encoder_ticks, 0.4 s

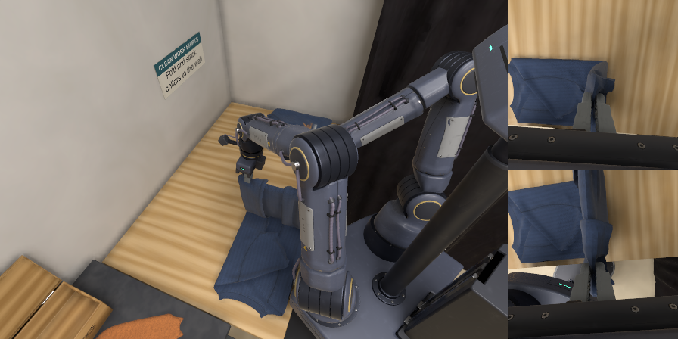R joints -39 18 15 118 -27 53 40, 298 22 293, 18 11 -98, 50 -87 0, 8. L joints -55 33 -46 96 -2 60 43, 466 117 294, 10 6 -99, 49 -87 -1, 5. Torso joints 580. Base. Camera -31 437 980, 55 -38 -74, -61 -79 -5
1606,2247,2219,3394,1745,2649,2498,8,1421,2422,1523,3140,2028,2726,2542,5,580,0,0,2048

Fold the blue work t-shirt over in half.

1606,2247,2219,3394,1745,2649,2498,4,1420,2422,1523,3140,2028,2726,2543,0,580,-9,15,2048
